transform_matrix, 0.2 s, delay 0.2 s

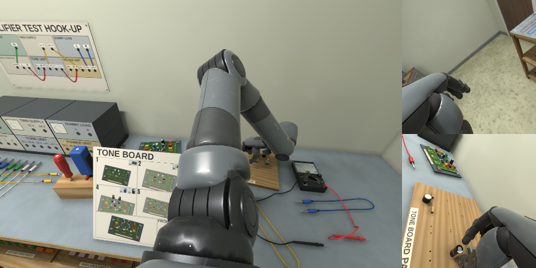R -79 -687 62, 4 -2 -100, 71 -70 4, 7, tips 17 30 124, 25 63 125, 6 44 75, -13 40 67. L 556 242 383, 0 0 -100, -100 0 0, 96, tips 17 13 122, 29 -106 123, 6 -107 125, -18 -107 121. Base. Head -83 35. Camera 61 -87 607, 10 -81 -58, -99 -12 0
right matrix: 0.704 0.709 0.042 -0.079 0.710 -0.704 -0.021 -0.687 0.015 0.044 -0.999 0.062; gripper: 0.007; thumb: 0.017 0.030 0.124; index: 0.025 0.063 0.125; middle: 0.006 0.044 0.075; ring: -0.013 0.040 0.067
left matrix: 0.000 -1.000 -0.001 0.556 -1.000 0.000 -0.001 0.242 0.001 0.001 -1.000 0.383; gripper: 0.096; thumb: 0.017 0.013 0.122; index: 0.029 -0.106 0.123; middle: 0.006 -0.107 0.125; ring: -0.018 -0.107 0.121
base: 0.000 0.000 0.000
head: -1.450 0.619

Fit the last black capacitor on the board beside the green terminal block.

right matrix: 0.704 0.709 0.042 -0.073 0.710 -0.704 -0.020 -0.689 0.015 0.044 -0.999 0.046; gripper: 0.012; thumb: 0.017 0.026 0.124; index: 0.025 0.066 0.125; middle: 0.006 0.044 0.074
left matrix: 0.000 -1.000 0.000 0.556 -1.000 0.000 0.000 0.242 0.000 0.000 -1.000 0.384
head: -1.447 0.619
